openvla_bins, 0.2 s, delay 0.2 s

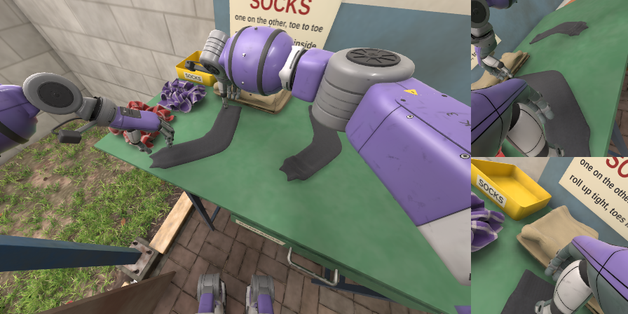R -26 -212 585, 0 57 82, 28 -79 55, 41, tips 15 19 124, 21 75 126, 4 75 125, -12 76 122. L -228 -31 463, 0 57 82, -89 37 -26, 42, tips 15 -18 125, 21 -75 125, 4 -75 125, -12 -76 121. Base. Head 0 55. Camera 1235, 0 -57 -82

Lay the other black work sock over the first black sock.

128 135 137 128 128 128 111 128 128 128 128 128 128 128 128 128 128 128 128 127 134 136 128 128 128 110 128 128 128 128 128 128 128 128 128 128 128 128 128 128 128 128 128
